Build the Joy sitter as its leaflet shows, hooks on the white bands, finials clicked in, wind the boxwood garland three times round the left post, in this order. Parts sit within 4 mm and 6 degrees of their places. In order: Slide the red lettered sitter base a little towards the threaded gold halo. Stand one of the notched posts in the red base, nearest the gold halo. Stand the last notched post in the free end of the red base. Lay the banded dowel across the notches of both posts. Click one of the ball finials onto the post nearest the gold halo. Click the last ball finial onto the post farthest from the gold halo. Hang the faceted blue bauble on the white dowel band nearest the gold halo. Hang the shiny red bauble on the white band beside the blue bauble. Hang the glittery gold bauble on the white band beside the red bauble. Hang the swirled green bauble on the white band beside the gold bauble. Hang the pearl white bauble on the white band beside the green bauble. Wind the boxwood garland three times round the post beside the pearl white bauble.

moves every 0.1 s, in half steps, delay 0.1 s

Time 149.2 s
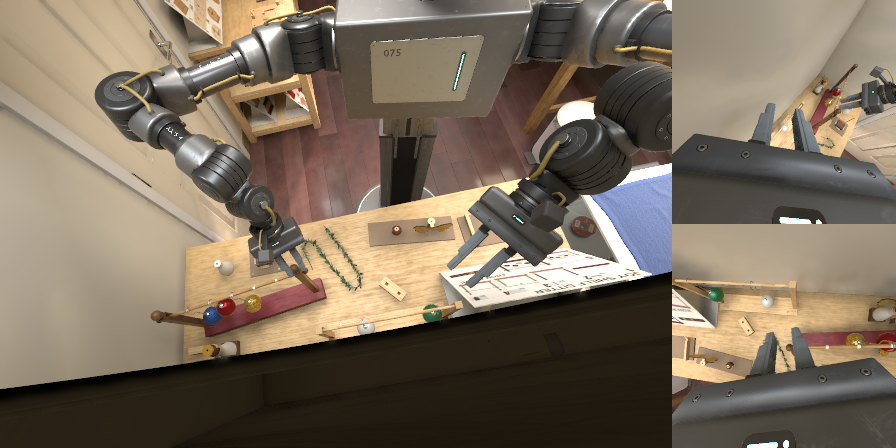C567 R456687291523587456411501455022e390612354 L531631274437558448436500577025e636589321

R616506497496502498500
R616512497494504498500e592490418
R614516497494506498500e604490420
R614520499494506498500e614496425
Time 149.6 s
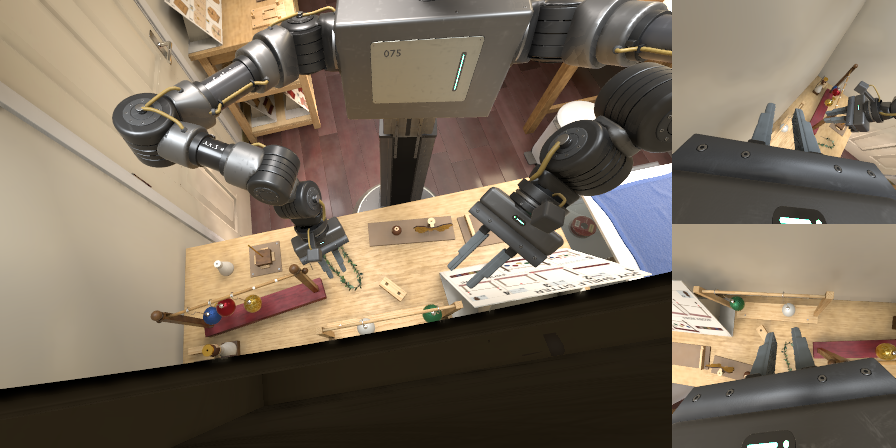C567 R483688290524585453410501456022e412609332 L531631274437558448436500577025e636589321

R612526499494508498500e618506431
R610532499492510498500e628512437
R608538497492512498500e635518445
R606546497490514498500
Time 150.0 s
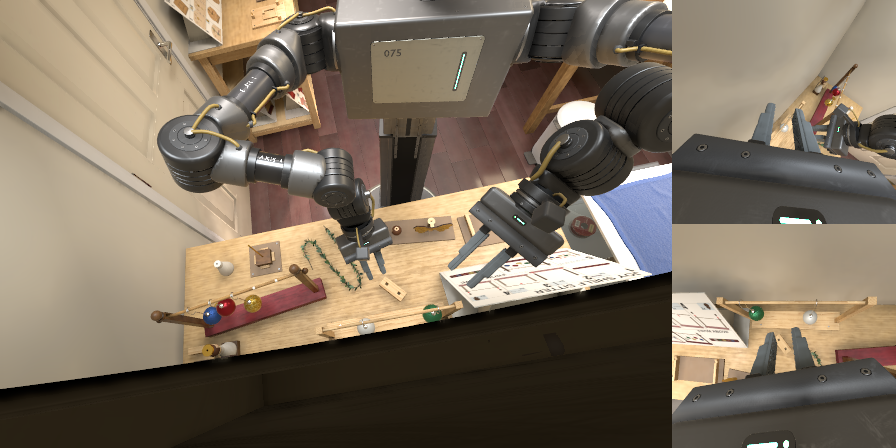C567 R503693289522583449408501461022e431610322 L532631274437558448436500577025e636589321

R602552494490516498500
R596558494490516498500
R586568488490516498500
R576574482488518498500
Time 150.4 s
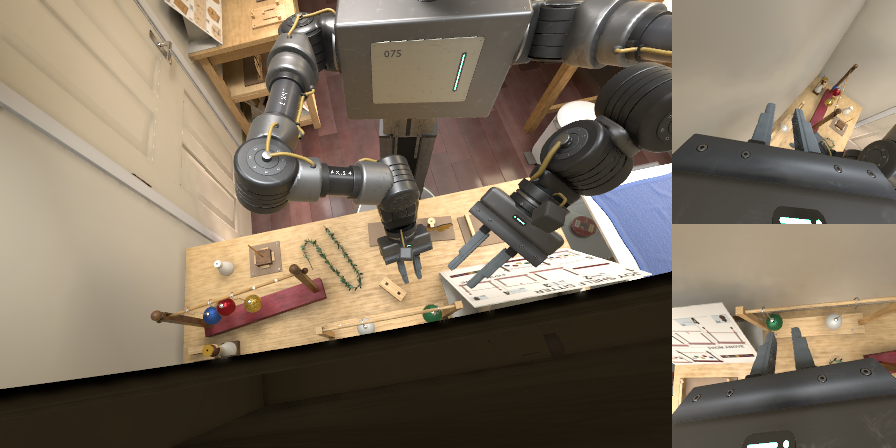C567 R523704288518579442404500471022e459618314 L532631274437558448436500577025e636589322

R553570475490516498500
R533558471492512498500
R511534478494508498500
R500514490
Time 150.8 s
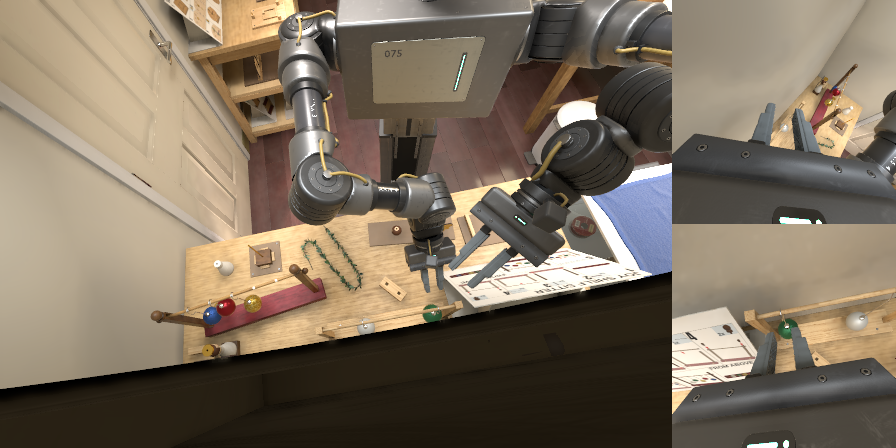C567 R536717283512575435402500481022e477631314 L532631274437558448436500577025e636589322

hold
hold
R500500502
R502508492e504498502
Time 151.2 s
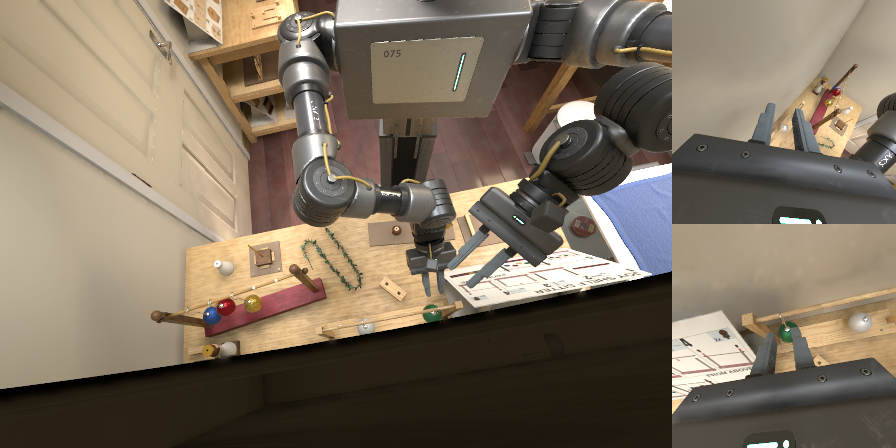C567 R536719282512574434401500483022e478633314 L531631274437558448436500577025e636589322

R505524478
R505534468
R505534472
R503522478
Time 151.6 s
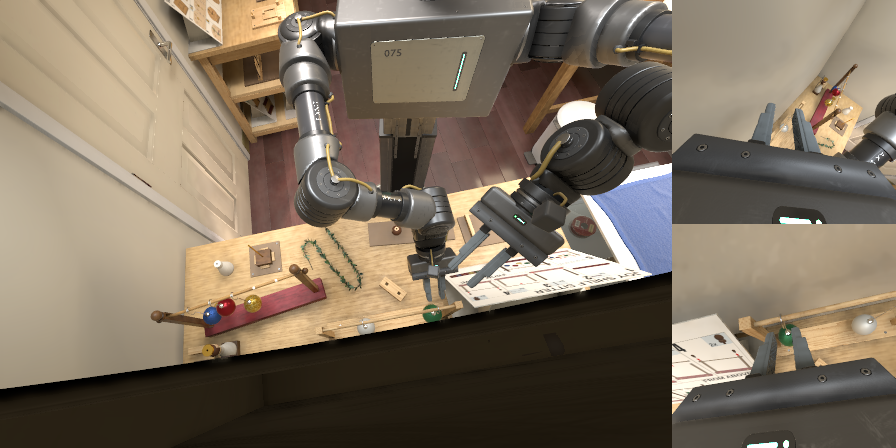C567 R537723279511574434401500483022e478635314 L532631274437558448436500577025e636589322

R502510490
hold
R500500502
hold
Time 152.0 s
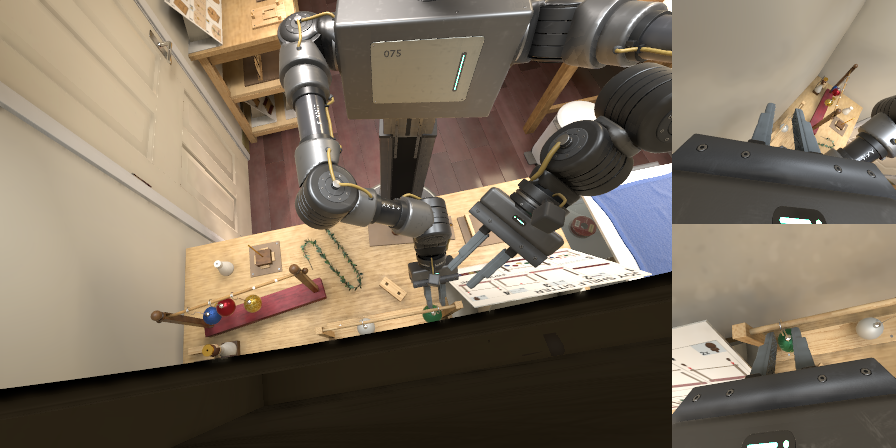C567 R537726276511574434401500483022e478638314 L532631274437558448436500577025e636589322

hold
hold
R500500500500500500478
hold
hold
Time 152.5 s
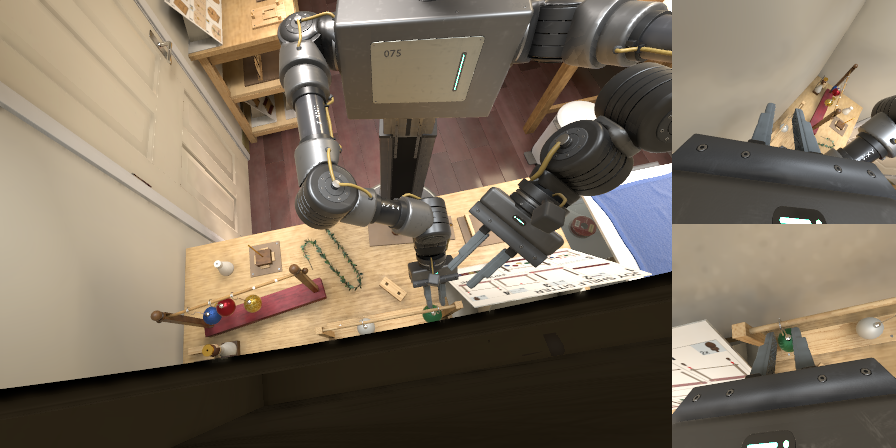C567 R537726276512574434401500483022e478638314 L532631274437558448436500577025e636589322

hold
hold
hold
hold
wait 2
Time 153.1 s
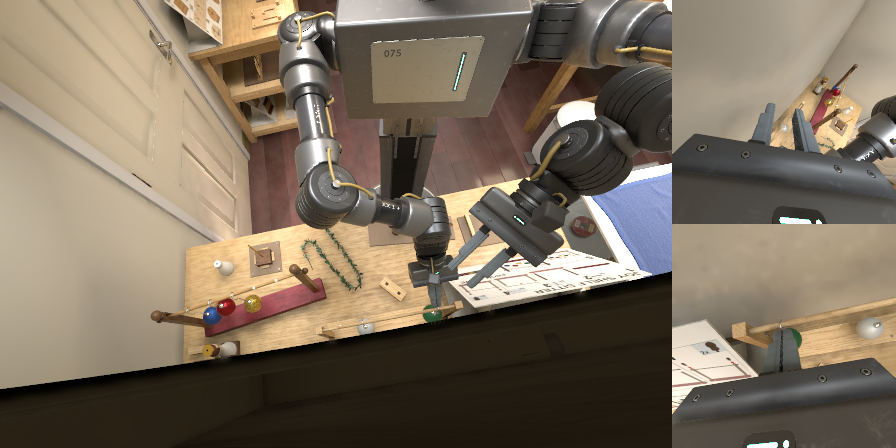C567 R537726276512574434401500483001e478638314 L532631274437558448436500577025e636589322

hold
R500488498
R500468496
R502454484
R505454466
R507442456
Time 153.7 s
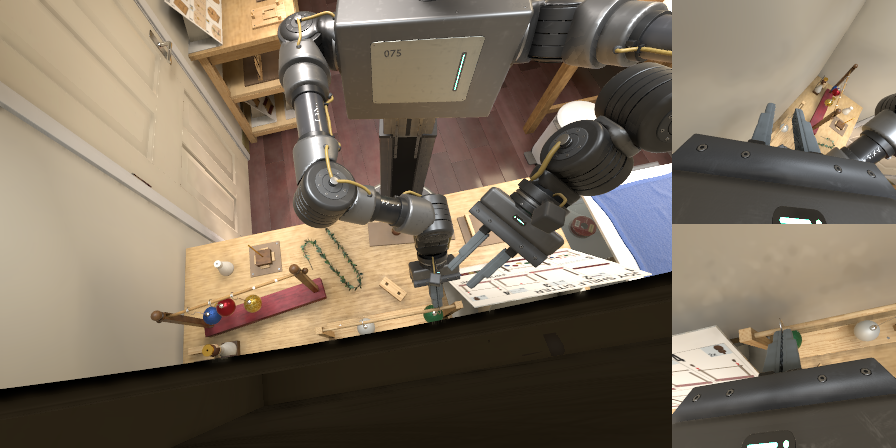C567 R538721274512574434401500483001e477634314 L532631274437558448436500577025e636589322

R507418460
R505394474
R502384488e494412508
R480398500e476422507
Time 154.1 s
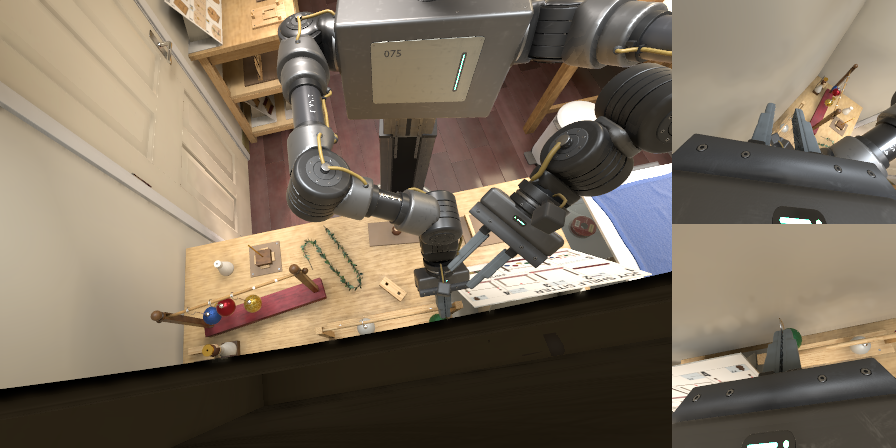C567 R539703266512574434401500483001e476619314 L532632274437558448436500577025e636589321

R444422507e440436507
R408450510
R390466509500498500500
R384474509
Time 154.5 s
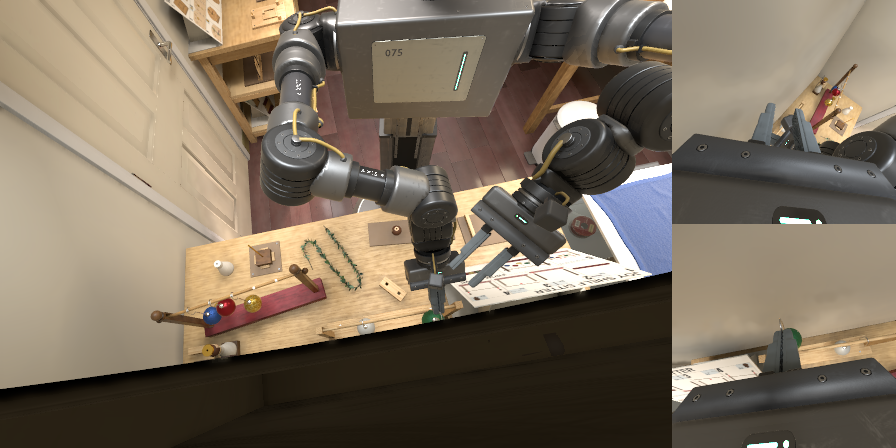C567 R530689268512574434401500483001e466610315 L532631274437557448436500577025e636589322

R384478511500496500500
R386476513
R388476513500496502500e379484539
R388478513e383486547
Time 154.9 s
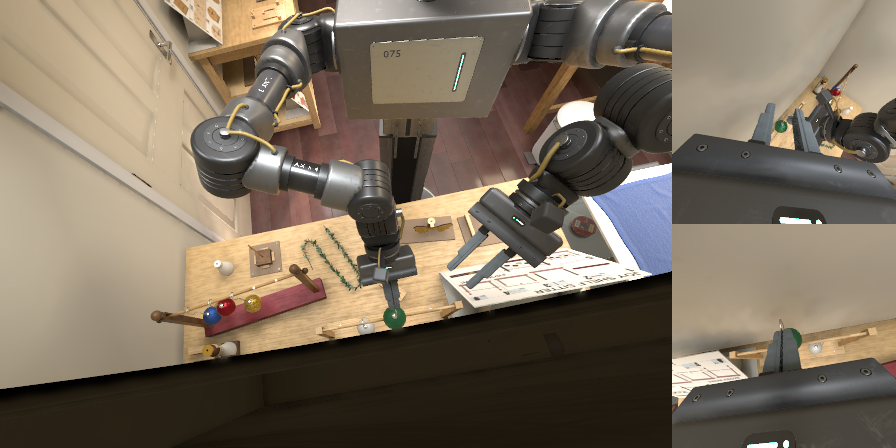C567 R506684270513574434402500481001e441607320 L531631274437558448436500577025e636589322

R386480513500496500500e381494557
R386482513e380504565
R384482513502496500500
R386482513
